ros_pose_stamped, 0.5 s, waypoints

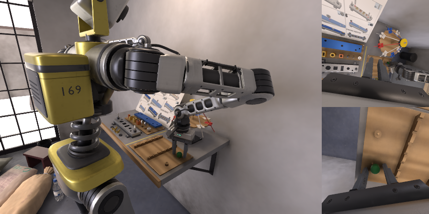R 325 -149 18, 0 0 -100, -27 96 0, 42. L 445 114 318, 21 -34 -92, -17 -94 31, 14. Base. Camera -196 -496 454, 70 64 -32, 68 -73 3
right_pose: {position: {x: 0.3246, y: -0.1489, z: 0.0182}, orientation: {x: 0.135, y: -0.991, z: 0.001, w: 0.002}}
right_gripper: {position: 0.0415}
left_pose: {position: {x: 0.4449, y: 0.1138, z: 0.3180}, orientation: {x: 0.976, y: -0.067, z: 0.120, w: 0.167}}
left_gripper: {position: 0.0138}
base: {forward: 0.0000, left: 0.0000, turn_left: 0.000}

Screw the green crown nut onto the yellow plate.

right_pose: {position: {x: 0.3247, y: -0.1488, z: 0.0163}, orientation: {x: 0.136, y: -0.991, z: 0.000, w: 0.002}}
right_gripper: {position: 0.0000}
base: {forward: -0.0002, left: 0.0000, turn_left: 0.000}
